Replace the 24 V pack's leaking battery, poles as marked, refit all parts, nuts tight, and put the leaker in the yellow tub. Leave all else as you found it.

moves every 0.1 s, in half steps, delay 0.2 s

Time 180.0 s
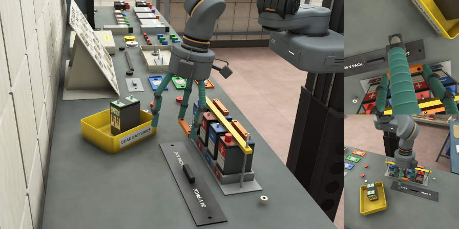C526 R512610467483598495430491570097e553501511

R544476509
R528498504501500498500
R514512501
R504512501
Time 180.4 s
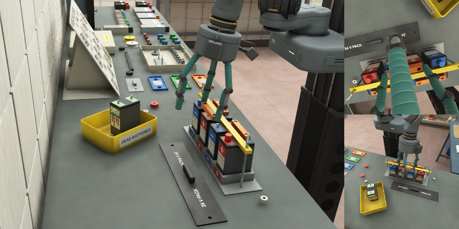C526 R524602469483598495429491570097e561495514

hold
R500500500
hold
hold
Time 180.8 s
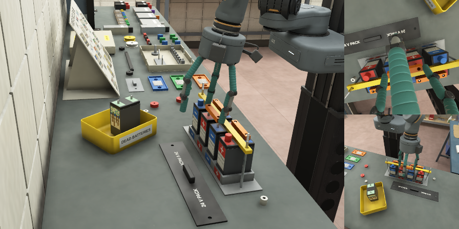C526 R525604469483598496429491570097e560495513

R500502500
R500504500
hold
R500502500
R500504500
R500504500
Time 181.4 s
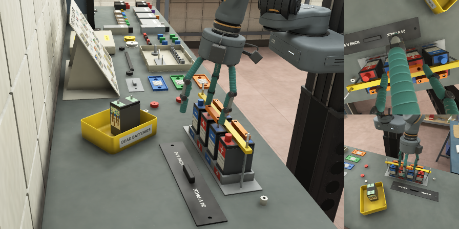C526 R525605469483598496429491570097e560496513

R501506498
R501508498
R500508500
R500508500
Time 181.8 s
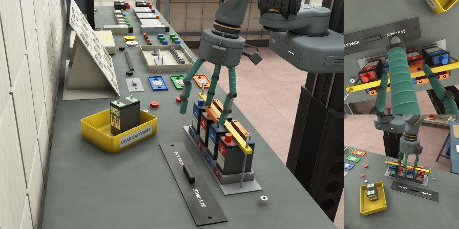C526 R525606469483598496430491570097e560496512

hold
hold
hold
R500506500500502500500
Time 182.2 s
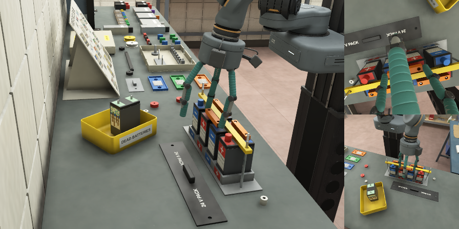C526 R525608469483598496429491570097e560497512

R499512502500502500512
R499510502
hold
hold
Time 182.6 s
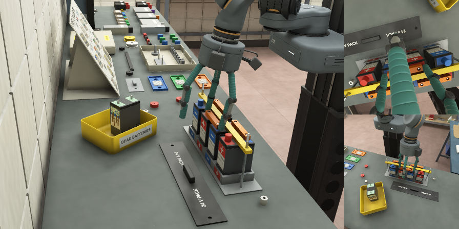C526 R525609469483598496430491571104e559497511

hold
hold
R500480500
R499462502500500500460
R494460508500500497460
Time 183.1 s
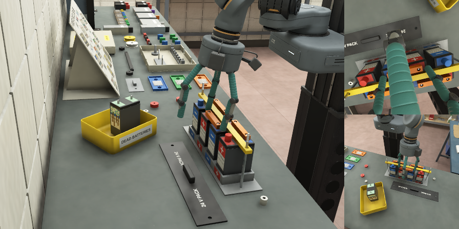C526 R525609469483599496430491571109e560497512

R487470520501500496460
R472484542502500494460
R460494558502500494460
R449504575502500494460
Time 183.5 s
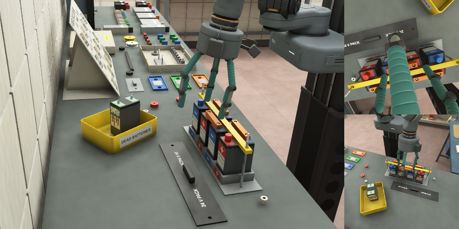C526 R523601472485599496430492571094e559494518

R446512582501500496460
R445516586501500496460
R445514586502500494500
R445514584502500494500
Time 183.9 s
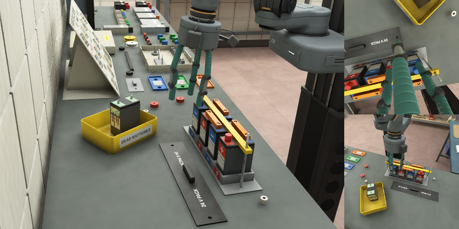C526 R512602489489599497429494571058e550494528

R443516585501500496500
R445520584501500496500
R446526582501500496500
R447536578501500496500
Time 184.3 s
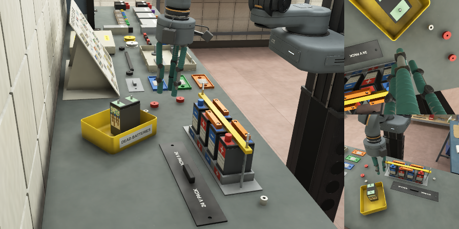C526 R499606507493600498429497570031e540496538

R453544570501500496500
R463554557502500497500
R474558540502500497500
R486554522502500497500
